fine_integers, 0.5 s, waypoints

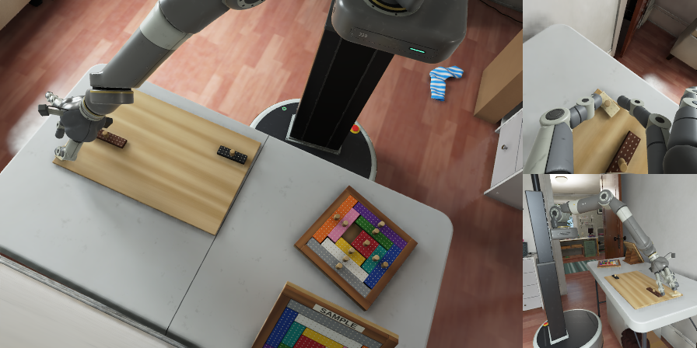R 494 -691 68, 23 -59 -77, -89 -44 7, 26, tips 0 -26 175, 30 123 159, 0 23 178, -30 124 157. Camera 880 -147 1015, -43 -2 -90, -26 96 10
49370,-69113,6756,22478,-13586,7461,2558,0,-2573,17547,3034,12265,15889,0,2316,17798,-3034,12449,15702

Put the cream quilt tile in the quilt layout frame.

49321,-68910,4866,22480,-13585,7463,2599,0,-2555,17538,3034,12440,15721,0,2326,17793,-3034,12424,15718
